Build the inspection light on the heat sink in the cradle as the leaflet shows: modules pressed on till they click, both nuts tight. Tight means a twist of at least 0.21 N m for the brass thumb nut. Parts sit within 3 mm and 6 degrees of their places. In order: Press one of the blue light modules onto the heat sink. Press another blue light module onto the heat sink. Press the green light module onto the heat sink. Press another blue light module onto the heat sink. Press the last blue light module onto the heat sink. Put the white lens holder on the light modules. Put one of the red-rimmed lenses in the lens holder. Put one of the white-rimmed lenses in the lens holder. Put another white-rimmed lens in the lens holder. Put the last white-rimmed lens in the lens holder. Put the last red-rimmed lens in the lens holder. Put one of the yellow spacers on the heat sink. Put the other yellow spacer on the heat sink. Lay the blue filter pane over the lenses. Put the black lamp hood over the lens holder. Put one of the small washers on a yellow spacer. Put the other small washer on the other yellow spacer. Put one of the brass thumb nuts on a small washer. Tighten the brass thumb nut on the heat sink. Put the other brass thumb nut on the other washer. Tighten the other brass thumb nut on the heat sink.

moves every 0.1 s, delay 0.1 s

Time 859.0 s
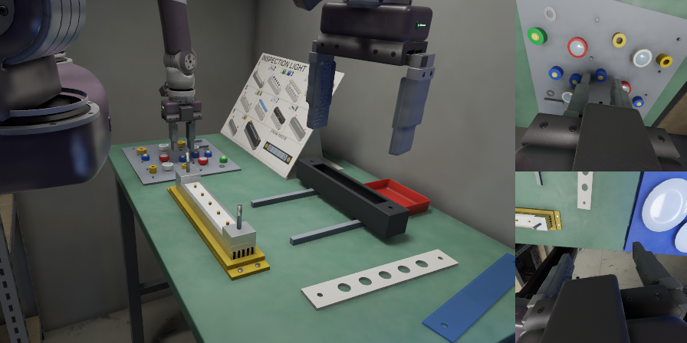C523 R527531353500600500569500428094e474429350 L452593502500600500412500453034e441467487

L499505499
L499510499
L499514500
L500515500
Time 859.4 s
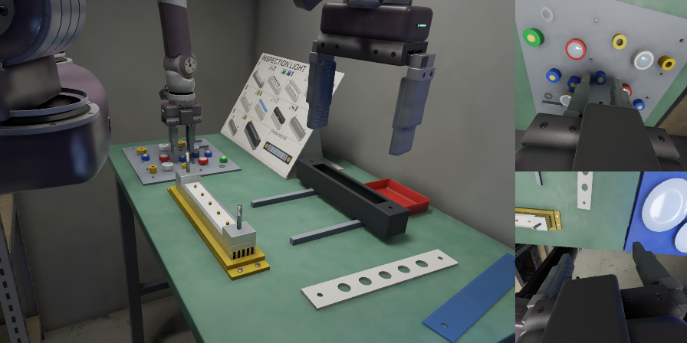C523 R527531353500600500569500428094e474430350 L452596502500600500412500453034e441469488

L500513500
L499509500
L499504499
L499501499
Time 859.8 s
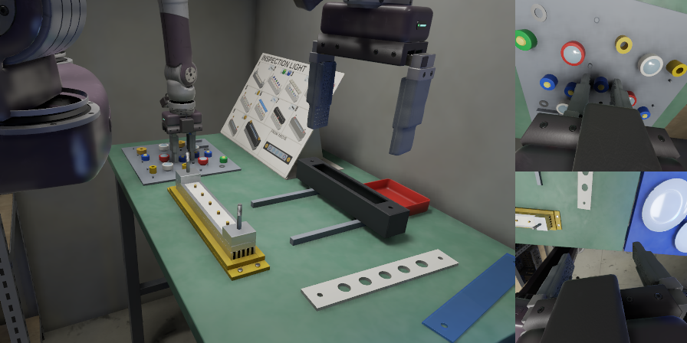C523 R527531353500600500569500428094e474429350 L452601502500600500412500453034e443474489

hold
L499499500500500500466
hold
hold
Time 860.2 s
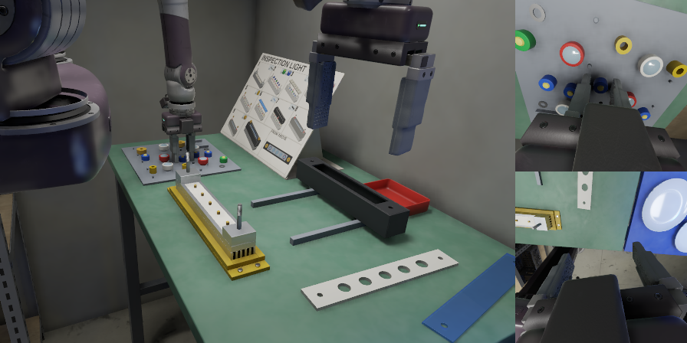C523 R527531353500600500569500428094e474429350 L452601502500600500412500453021e443475490

hold
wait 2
L499492499
L499482499
L500468497
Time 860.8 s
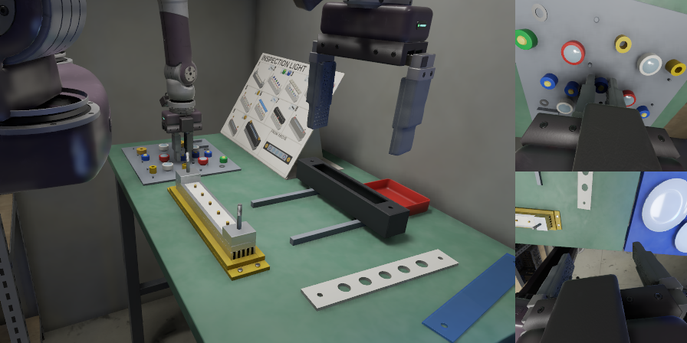C523 R527531353500600500569500428094e474430350 L452599502500600500412500453021e443474489

L501456494
L503451487
L506452479
L511461467
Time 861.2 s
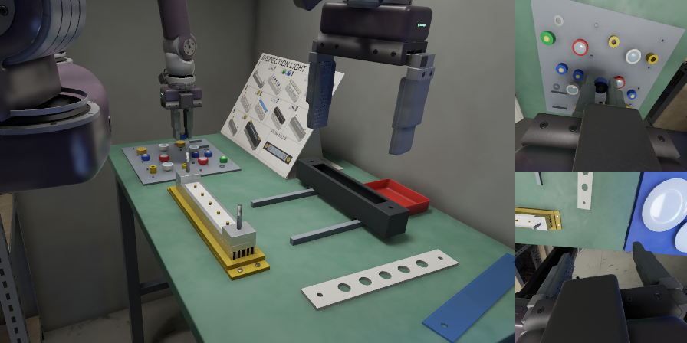C523 R527531353500600500569500428094e474429350 L453582499500600500412500453021e439459483

L515472458
L518485451
L519494449
L519499448
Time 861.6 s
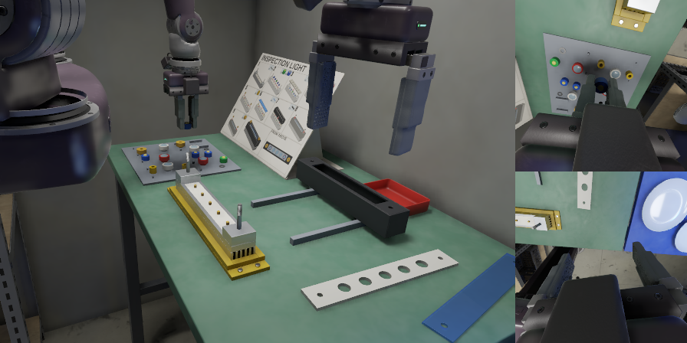C523 R527531353500600500569500428094e474430351 L460572482500600501412500453021e441448468

L518500447
L518500447
L518499447
L519499446
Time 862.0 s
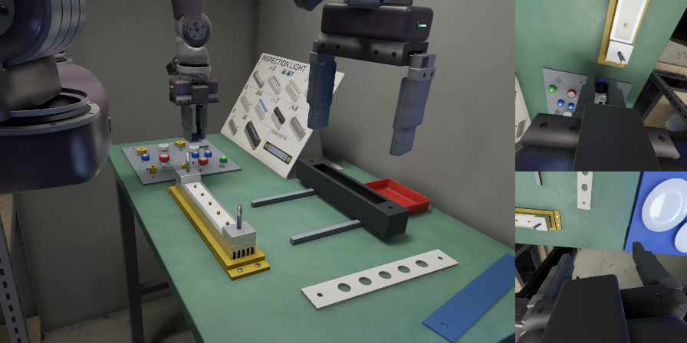C523 R527531353500600500569500428094e474430351 L468571460500600501412500453021e448447454

L519500447
L519500447
L518499447
L518499447
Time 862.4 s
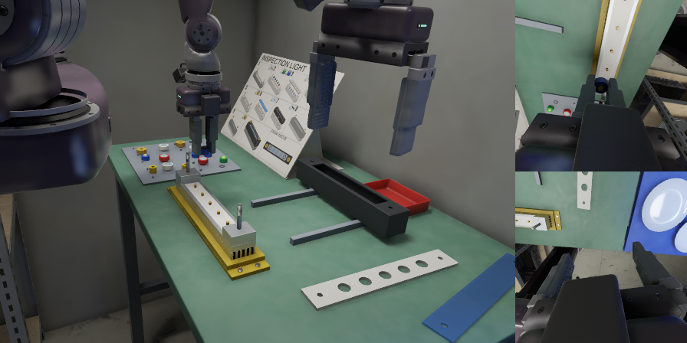C523 R527531353500600500569500428094e474430351 L476571439500600501412500453021e452447438

L518500447
L519499447
L518501448
L516511455
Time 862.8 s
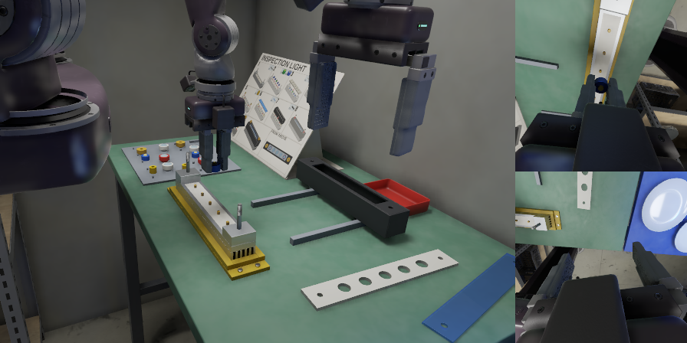C523 R527531353500600500569500428094e474430351 L482571420500600501412500453021e455449424

L512523464
L507530478
L503531490
L500525497
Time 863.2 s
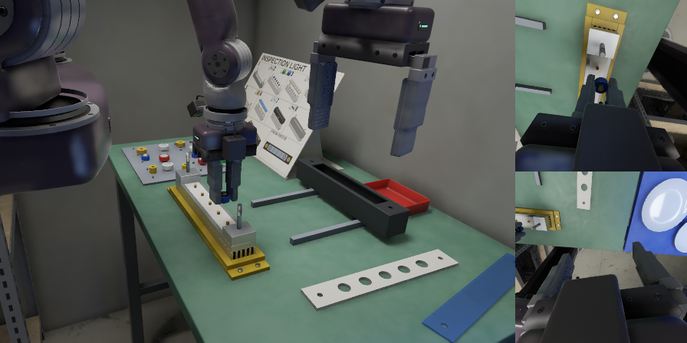C523 R528531353500600500569501428094e474430351 L488581405499600500412500453021e459458414

L499516500
L499507500
hold
hold
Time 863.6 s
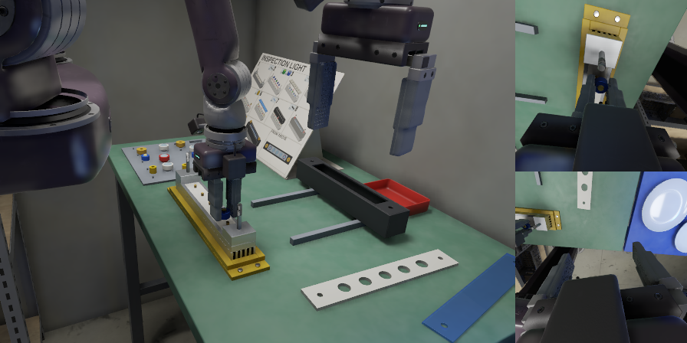C523 R527531353500600500569501428094e474429351 L488587404500600500412500453021e463464412

hold
L499499501
hold
L499499502
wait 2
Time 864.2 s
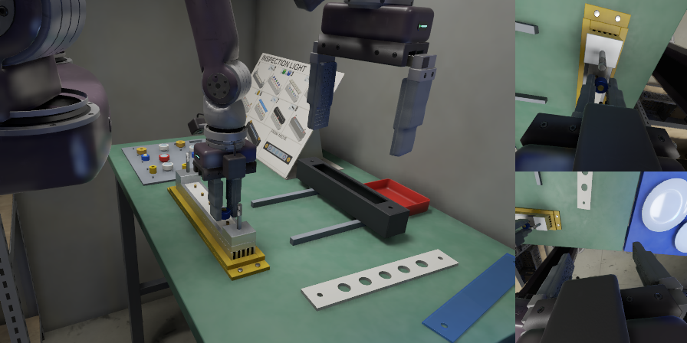C523 R527531353500600500569501428094e474430351 L488587405500600500412500453021e463464412

hold
L501501502
L504503503
L504505502
L501506501
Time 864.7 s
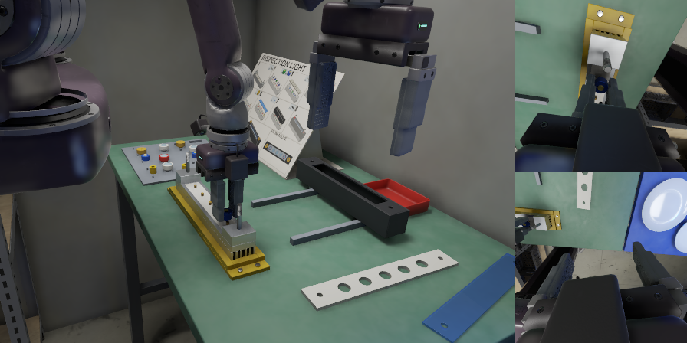C523 R527531353500600500569501428094e474430351 L490588405500600500412500453021e463465413

L499505500
L499504500
hold
hold
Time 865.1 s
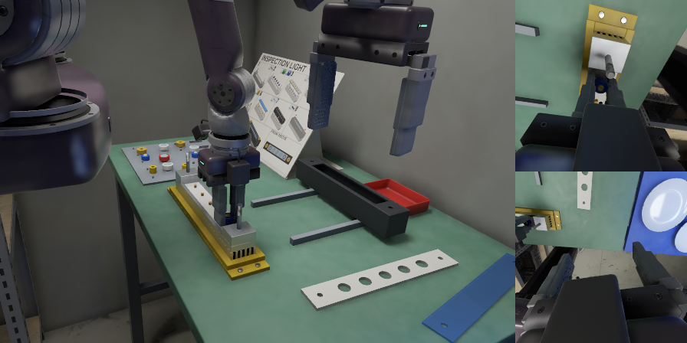C523 R527531353500600500569501428094e474429351 L490590405500600500412500453021e464467413

hold
L499503500
L499505500
L499506500
L499508500
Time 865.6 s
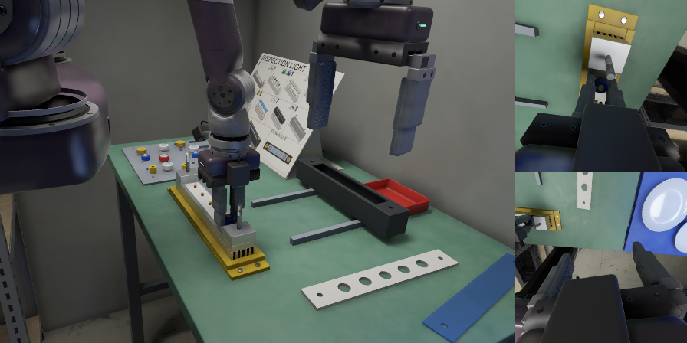C523 R527531353500600500569501428094e474430351 L490591405500600500412500453021e465468413

L499509500
L499509500
hold
hold
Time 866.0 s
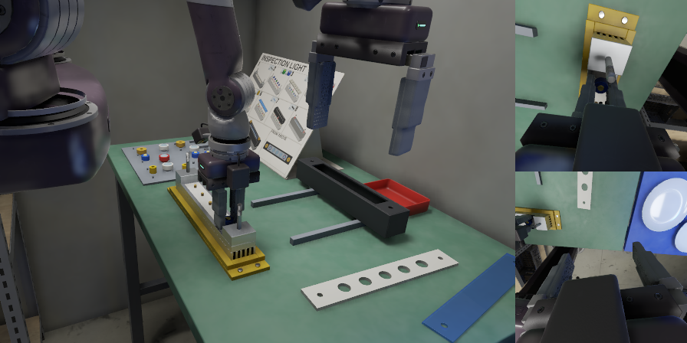C523 R527531353500600500569500428094e474430351 L490592405500600500412500453021e465469413

L499504500
L499501500
L499499500
L499497500
hold
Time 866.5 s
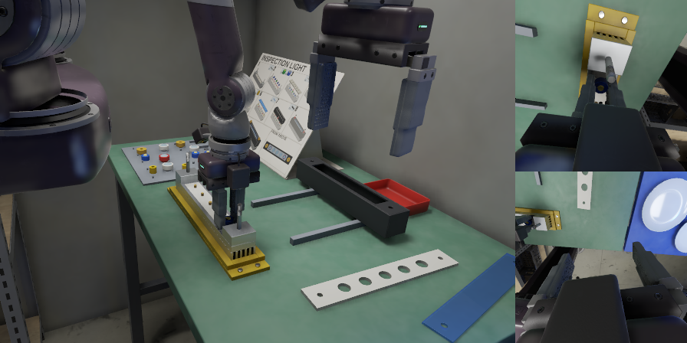C523 R528531353500600500569501428094e474430351 L490592405500600500412500453021e465469413

hold
L499497500500500500513
hold
hold
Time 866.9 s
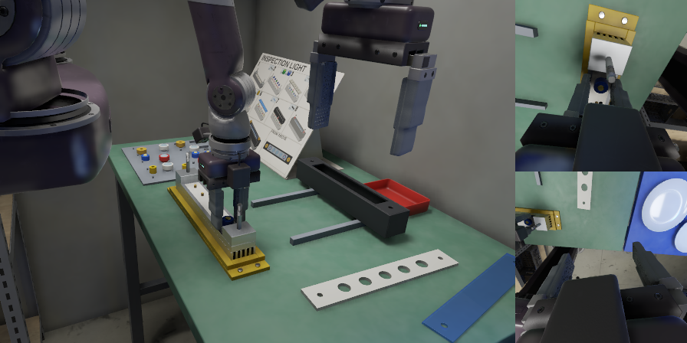C523 R527531353500600500569501428094e474429351 L490591405500600500412500453034e465468413

L498499501
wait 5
L498500500
hold
hold
L499499500
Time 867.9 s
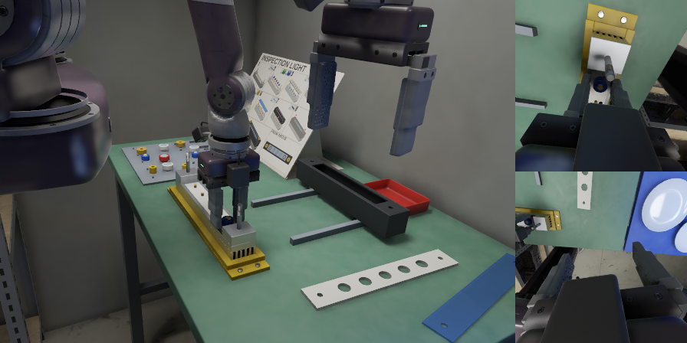C523 R527531353500600500569501428094e474430351 L490591405500600500412500453034e465468413

hold
L499498500
L499491500
L498482501500497500500
L497470503500491500500
L496463507500485500500
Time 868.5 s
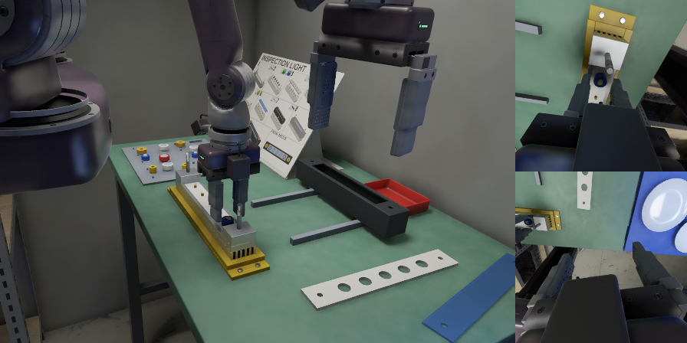C523 R528531353500600500569501428094e474430351 L489586405500600500413500450034e463465413

L494464516500482500500
L491472526500481500500
Re500501500 L489484534500481500500e495482521
L487493539501481501500
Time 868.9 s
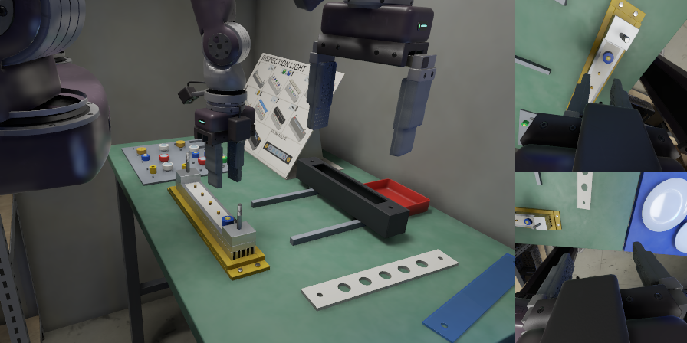C523 R527531353500600501569501428094e474430351 L487573413501600499429500430034e457453419

L487499541501480501500
L486500541500480500500
L486500541500480500500
L486500542501480500500
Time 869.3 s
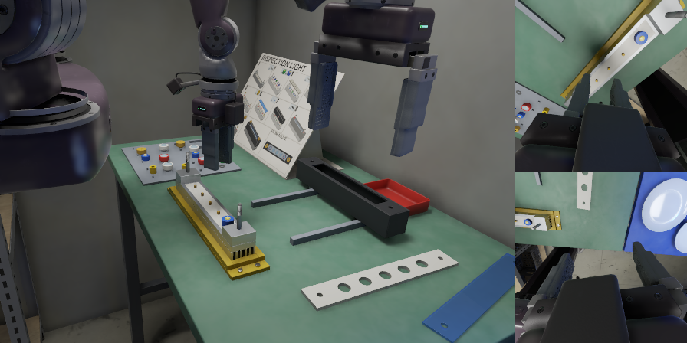C523 R528531353500600501569501428094e474430350 L483572429500600499451500413034e456449429

L486500542501480501500
L486500541501481501500
L486500541501481500500
L486500542501480500500
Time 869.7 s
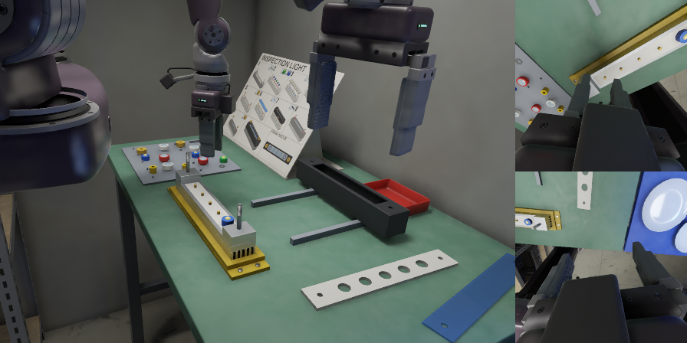C523 R527531353500600501569501428094e474430350 L478572446500600499477499403034e455448441

L486499542501480500500
L486499541501480500500
L486500541501480500500
L486500541500480501500
